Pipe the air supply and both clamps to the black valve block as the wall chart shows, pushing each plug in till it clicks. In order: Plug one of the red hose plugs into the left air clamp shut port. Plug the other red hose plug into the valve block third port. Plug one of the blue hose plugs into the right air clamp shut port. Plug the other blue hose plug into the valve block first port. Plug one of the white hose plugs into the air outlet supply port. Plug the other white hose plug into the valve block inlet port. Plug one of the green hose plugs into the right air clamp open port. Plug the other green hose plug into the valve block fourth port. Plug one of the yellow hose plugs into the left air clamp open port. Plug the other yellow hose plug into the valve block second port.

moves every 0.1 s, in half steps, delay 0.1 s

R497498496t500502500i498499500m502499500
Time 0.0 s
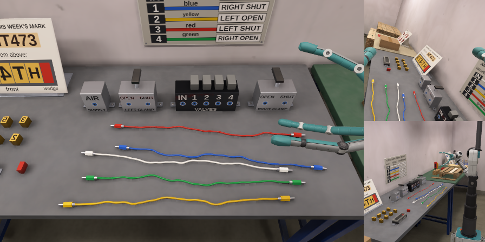C551 R545583326410510543544514589175t500404700i583548700m417548700e604647241

Rt500506500i494496501m506496501
Rt500524505i477487506m523487506
Rt500527506i476486506m524486506
R498498499t500527504i476486504m524486504
Rt500527502i476486502m524486502
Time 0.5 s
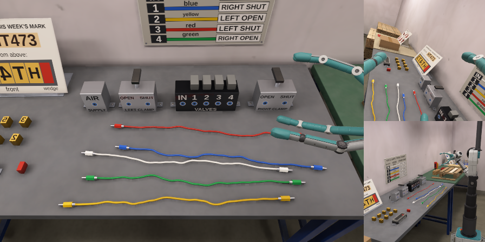C551 R545583326410510543544514589133t500426704i563536705m437536705e604647241

Rt500527500i476486500m524486500
Rt500527499i476487499m524487499
Rt500527497i479488497m521488497
Rt500526495i484491496m516491496
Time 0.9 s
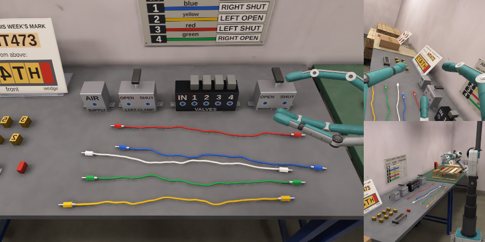C551 R545583326410510543544514589063t500462705i533519706m467519706e604647241

Rt500526494i489493496m511493496
Rt500525492i493496496m507496496
Rt500524490
Rt500524489
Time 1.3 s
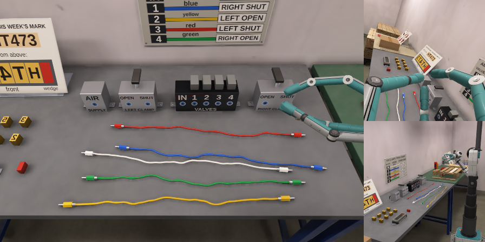C551 R545583326410510543544514589013t500497698i515509701m485509701e604647241

Rt500522487
Rt500521486
Rt500520484
R495496496t500519483
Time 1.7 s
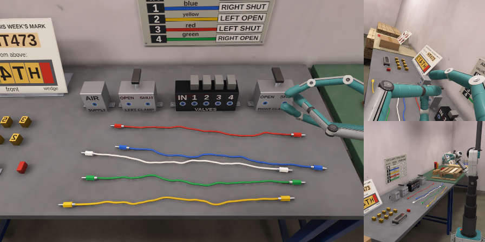C551 R545583326410510543544514589027t500528681i514508699m486508699e604647241

Rt500517483
R495496496t500512485
Rt500506490
hold
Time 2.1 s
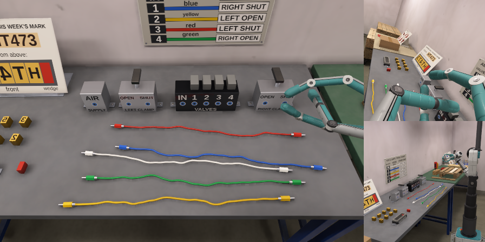C551 R545583326410510543544514589042t500551659i514508699m486508699e604647241

hold
hold
B501504500
B503513500
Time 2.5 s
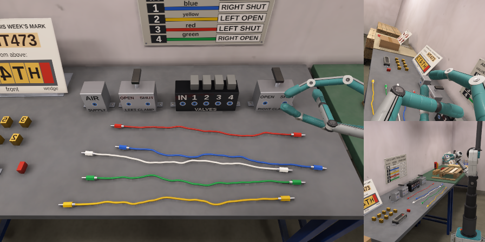C551 R545583326410510543544514589044t500553654i514508699m486508699e604647241

B506526499
B509539498
B512549498
B514556498
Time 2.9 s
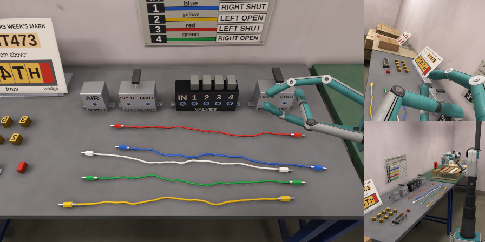C551 R537583327411510544545514588044t500553654i514508699m486508699e594647242

B515560498
B515560498
B514558498
B513553498
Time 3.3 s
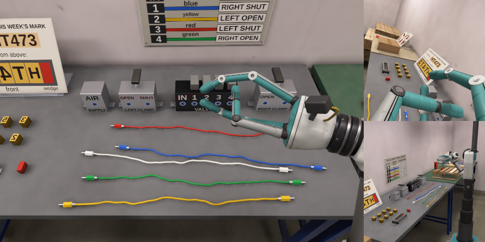C551 R505583329411510544545514588044t500553654i514508699m486508699e568647245

B511546498
B509536499
B506524499
B503511499
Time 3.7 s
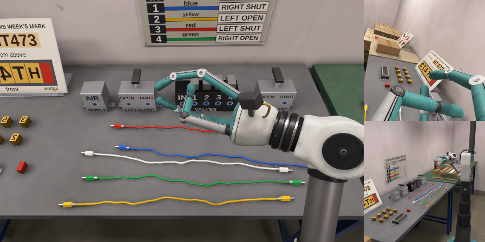C551 R488583331411510545546514588044t500553654i514508699m486508699e547647246

hold
hold
hold
hold
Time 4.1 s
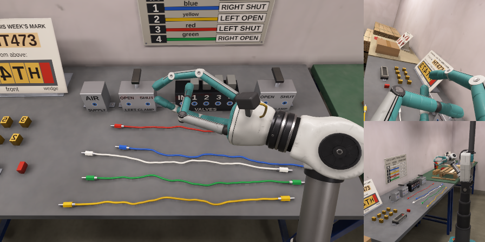C551 R488583332411510545546514588044t500553654i514508699m486508699e545647246

hold
hold
hold
hold
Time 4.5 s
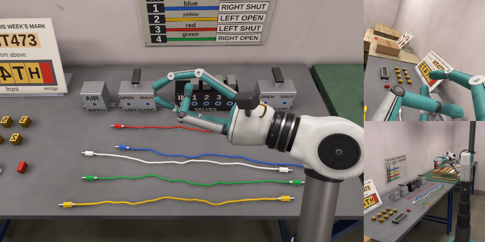C551 R487583332411510545546514588044t500553654i514508699m486508699e544647246

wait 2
R496498498
R494498499498500499500
R489496499494498499500
R483494503489496499500
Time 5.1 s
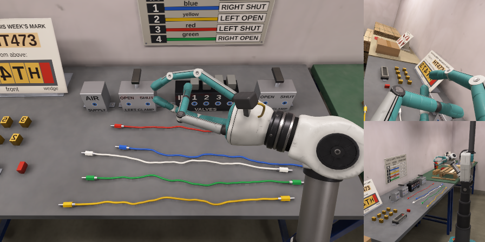C551 R487583332411510545546514588044t500553654i514508699m486508699e544647246

R475494506482494500500
R465494508476494500500
R458494509470492497500
R452496508462492496500
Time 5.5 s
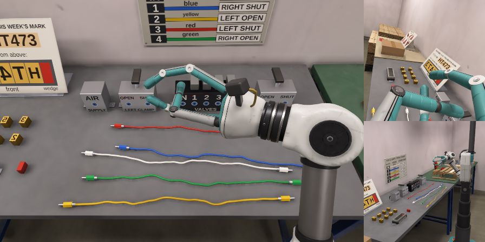C551 R483583333410515541543523587044t500553654i514508699m486508699e549645250

R449502509457494493500
R447508510449498492500
R447514510446502488500
R451520510441508486500
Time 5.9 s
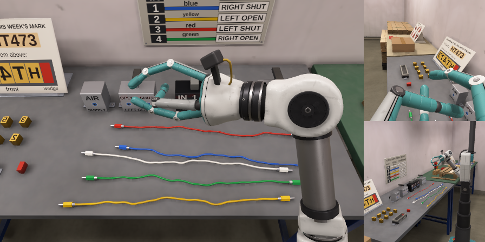C551 R475584334409527532541543580044t500553654i514508699m486508699e559637260

R457530511436516481500e579408563
R468538512433524478500e581394558
R482548516432532475500e583382550
R497556516430542474500e579374539
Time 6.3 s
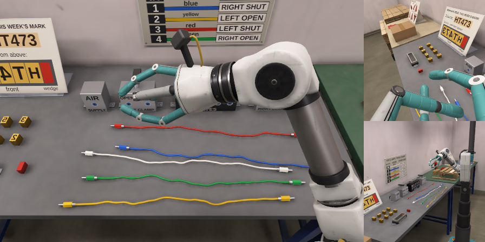C551 R469590336414544527550561561044t500553654i514508699m486508699e571623272

R515562520431552472500e575368528
R534566522433560473500e570362515
R553566525438570473500e569358499
R571566527443578476500e560360486
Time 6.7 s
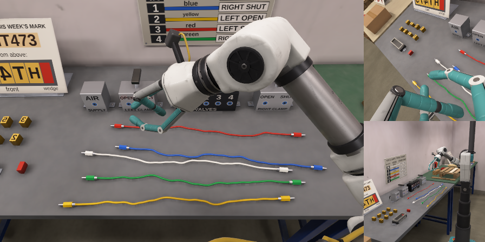C551 R471601339429566526571568520044t500553654i514508699m486508699e583602279

R591562527449584476500e555358473
R605556525455590479500e550362459
R620550523461592480500e543362451
R627542517468594483500e536368442
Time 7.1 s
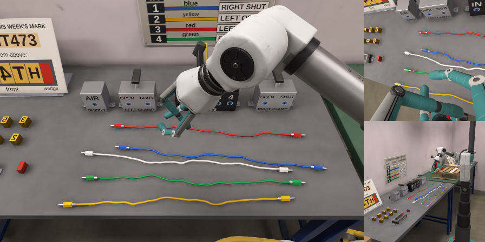C551 R489614345454584530574554461044t500553654i514508699m486508699e592581277

R632534511474594486500
R632526506479590488500
R630518501484586492500e515398430
R623512498490578493500e511412428
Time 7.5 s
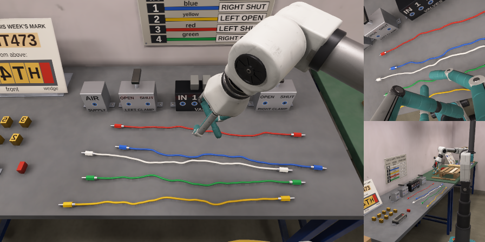C551 R512621347478591534547541422044t500553654i514508699m486508699e596562268

R612508493494572495500
R596504488495562496500
R581502487496552498500
R563500488498542499500e498460457
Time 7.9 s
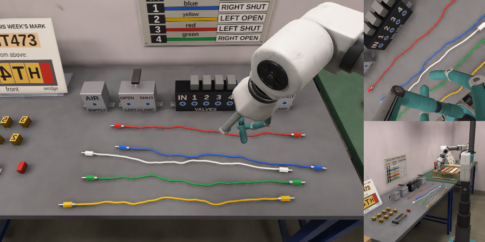C551 R531623346494593536515537408044t500553654i514508699m486508699e597550258

R544500490498530499500
R526498492501518498500
hold
hold
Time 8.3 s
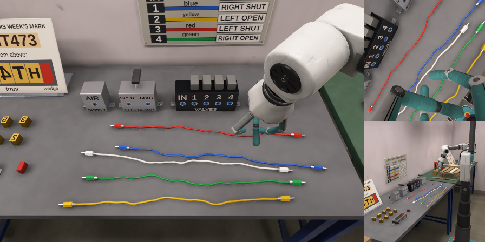C551 R539623345500593536499536407044t500553654i514508699m486508699e597545253

hold
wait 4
R496496500
hold
hold
